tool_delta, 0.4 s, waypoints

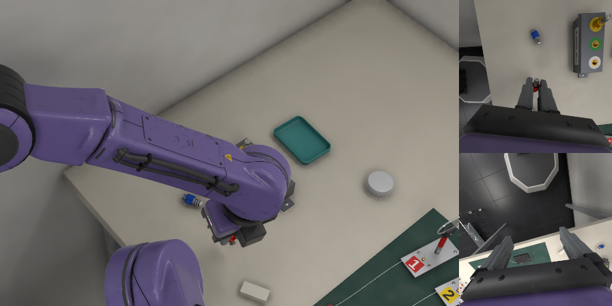R -44 823 318, 0 100 0, -55 0 84, 94. L 37 963 590, -12 96 25, 90 0 43, 15. Camera 1021, 3 79 61, 100 -4 0

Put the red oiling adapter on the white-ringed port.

R500500500 L531550486476541548495
